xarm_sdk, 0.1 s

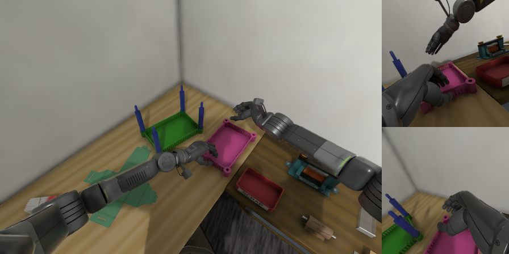R 660 -98 147, 28 72 -64, 95 -31 7, 37, tips 15 20 124, 21 72 126, 4 73 125, -13 73 121, -28 75 109. L 485 -20 43, 16 -59 -79, -75 45 -48, 23, tips 15 -28 124, 21 -65 126, 4 -66 126, -12 -67 122, -27 -69 110. Base. Head 8 48. Camera 71 11 694, 66 9 -75, 14 -99 0
right.set_servo_cartesian([659.6, -98.1, 147.2, 173.8, -50.1, 76.5])
right.set_gripper_position(329)
right.move_thumb(15.1, 20.5, 124.5)
right.move_index(20.9, 72.3, 125.7)
right.move_middle(3.6, 73.0, 125.0)
right.move_ring(-12.8, 73.3, 121.3)
right.move_little(-28.0, 75.2, 108.8)
left.set_servo_cartesian([485.3, -20.1, 43.2, -148.6, -21.7, -134.0])
left.set_gripper_position(200)
left.move_thumb(15.2, -27.7, 124.5)
left.move_index(21.1, -64.7, 125.8)
left.move_middle(4.0, -65.8, 125.7)
left.move_ring(-12.4, -66.6, 121.8)
left.move_little(-27.2, -69.1, 109.5)
base.move(0.0, 0.0, 0.0)
head.move(8.0, 48.0)

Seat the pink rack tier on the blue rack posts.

right.set_servo_cartesian([659.4, -98.0, 147.3, 173.8, -50.0, 76.5])
right.set_gripper_position(333)
right.move_thumb(15.5, 20.5, 124.4)
right.move_index(21.3, 72.8, 125.7)
right.move_middle(3.6, 73.2, 125.5)
right.move_little(-27.9, 75.2, 108.8)
left.set_servo_cartesian([484.6, -19.8, 28.5, -148.5, -21.7, -134.0])
left.set_gripper_position(117)
left.move_thumb(15.2, -32.7, 124.5)
left.move_index(21.1, -57.8, 125.8)
left.move_middle(4.0, -59.8, 125.7)
left.move_ring(-12.4, -61.6, 121.8)
left.move_little(-27.2, -64.1, 109.5)
base.move(-0.1, 0.0, 0.0)
